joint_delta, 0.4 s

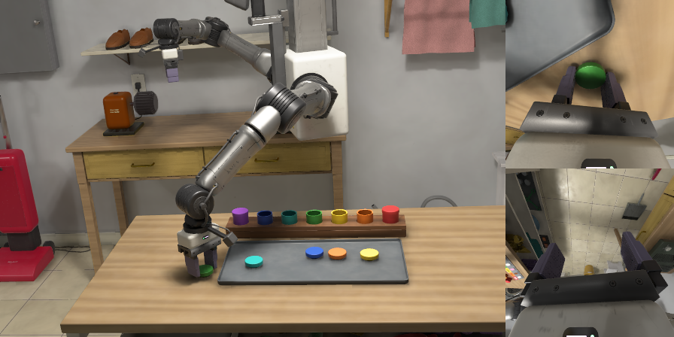R joints 125 51 -101 109 -64 98 -123, 453 -251 330, 0 0 -100, 0 -100 0, 94. L joints -61 120 12 63 133 -55 102, 474 681 24, 0 1 -100, 84 55 1, 44. Torso joints 341. Base. Camera 546 2113 763, -14 -93 -33, -98 18 -8

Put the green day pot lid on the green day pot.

R500500500501500500501500 L632473423597438496552494 B500500500
